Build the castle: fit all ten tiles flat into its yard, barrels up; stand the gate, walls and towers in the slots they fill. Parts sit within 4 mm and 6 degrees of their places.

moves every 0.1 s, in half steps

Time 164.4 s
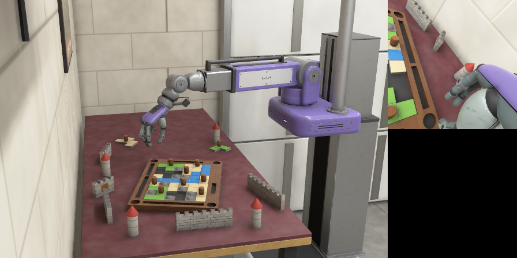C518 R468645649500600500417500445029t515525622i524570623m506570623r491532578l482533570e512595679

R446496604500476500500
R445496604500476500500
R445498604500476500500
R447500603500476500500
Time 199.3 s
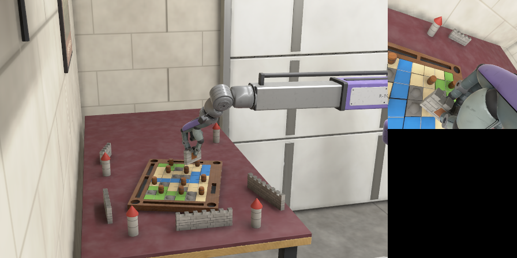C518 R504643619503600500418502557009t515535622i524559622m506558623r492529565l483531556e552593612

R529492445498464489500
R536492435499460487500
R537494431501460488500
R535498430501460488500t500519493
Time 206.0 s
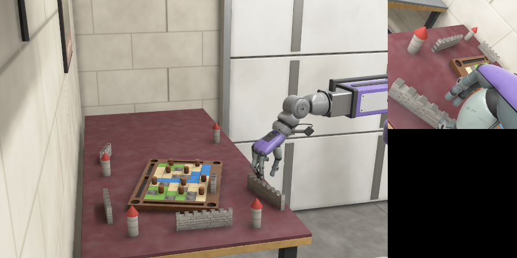C518 R561649584499600500411500455029t515525622i524569623m506570623r491531578l482533570e608599609

hold
hold
R500512500
R500524500
R500530500
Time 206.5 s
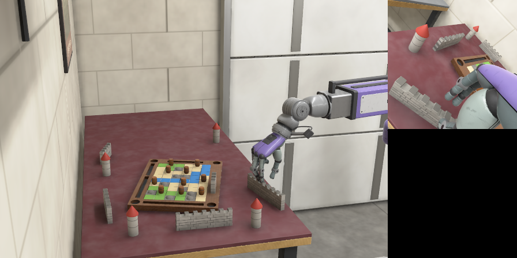C518 R561652584500600500411500455029t515525622i524569623m506570623r491531578l482533570e608601608

R502526500
R502526500
R501524502t500502500i500497500m500498500
R501522502t500505500i500494500m500495500
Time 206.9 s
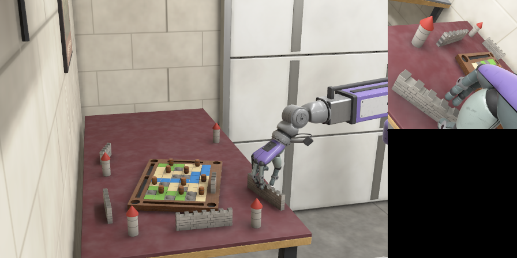C518 R561657584500600500411500455029t515526622i524569623m506569623r491531578l482533570e608605608

R501516502m500495500
R500508502t500504500i500494499m500495500
Rt500504500i500494499m500495500
R501500502t500504500m500495500
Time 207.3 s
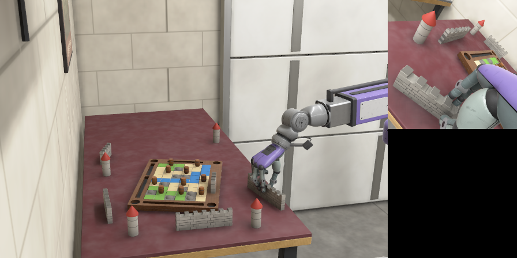C518 R561660584500600500411500455016t515531622i524562623m506563623r491531578l482533570e608607608

Rt500504500m500495500
Rt500504500i500502500m500494500
Rt500500499i500499500m500499500
Rt501508497i499496499m500496498r500500498l501500499
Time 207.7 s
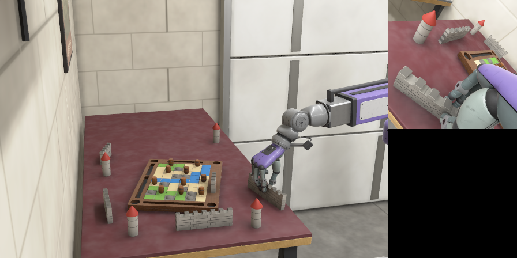C518 R561660584500600500411500455012t515533622i524561623m506559624r491531578l482533570e608607608

Rt502516494i499491498m499492496r500499496l501499497
Rt502521492i498489497m499489495l502499496
R500492502m499490495r500499496l502499496
R500482502t502520492i498489497m500489495r500499496l502500496
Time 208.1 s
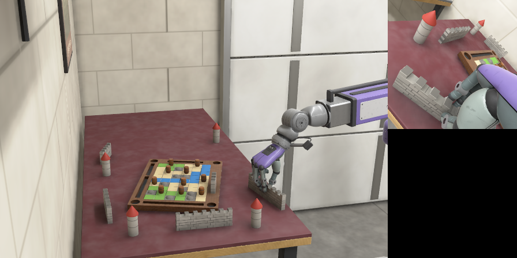C518 R561660584500600500411500455009t515534621i523558622m506558623r492530575l483531566e608607608

R502468500r500499496l501499496
R502452500r500499496l501499496
R501438502t503521491i498491497r500499496l500499496
R500428502r500499496l501500496
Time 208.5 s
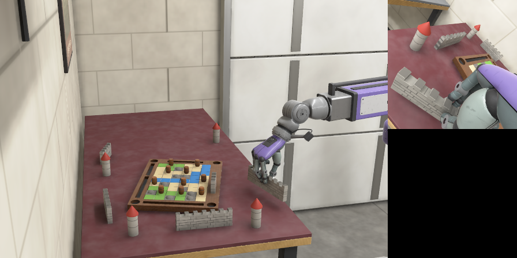C518 R561651584500600500411500455009t515534622i523557622m507558623r492529571l484530561e608600608

R501430502m498489495r500499496
R501440502i499491497r500499496l500500498
R501458502r500500496l500500498
R500478502
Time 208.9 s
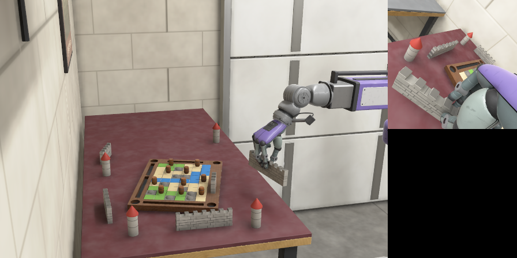C518 R561639584500600500411500455009t515534622i523558622m506558623r492528567l483530557e608591608

hold
Rr500500497
hold
hold
B505499500
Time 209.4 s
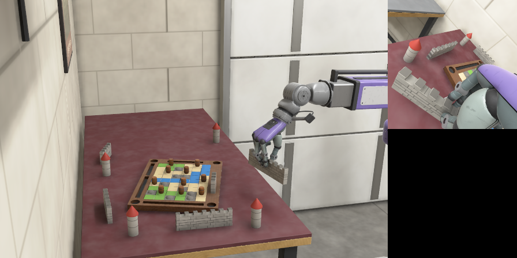C518 R561639584500600500411500455009t515534622i524558622m506558623r492528565l483531556e608590608

B514497500
B525495500
B536493500
B544491500
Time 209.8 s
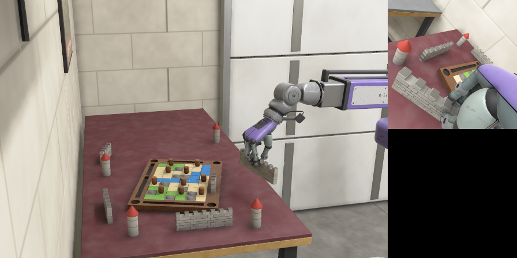C518 R552638583500600500411500455009t515534622i524557622m506558623r492528564l483531556e598590608

B551490500
B556489501
B559488501
B562487500
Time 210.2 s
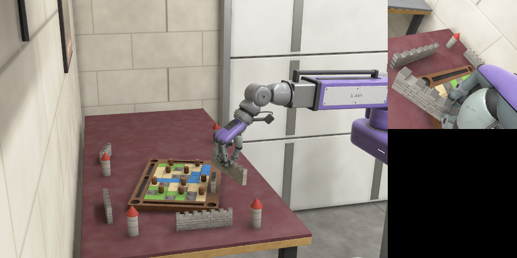C518 R528639582500600500411500455009t515534622i524558622m506558623r492528564l483531556e574590607

B562487500
B559488500
B554489500
B549490500
